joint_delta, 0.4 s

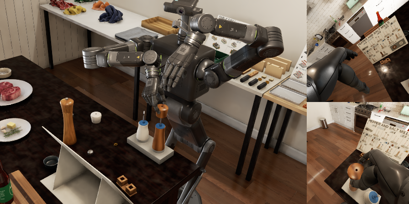R joints 91 11 -77 126 57 -81 110, 292 145 266, -14 48 -86, 96 28 -1, 33, tips 14 14 124, 15 78 125, 7 45 63, -10 42 56, -22 42 51. L joints -4 136 36 100 121 -72 35, 398 278 491, 0 0 -100, -100 0 0, 96, tips 15 12 123, 21 -106 124, 4 -106 125, -13 -107 122, -28 -104 102. Torso joints 381. Base. Camera 1269 932 1056, -65 -56 -52, -68 73 7

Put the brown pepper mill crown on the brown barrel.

R497502486504487507506485t502527495i503473494m500500500r500499500l501499501 L500499500500500500499500 B500500500
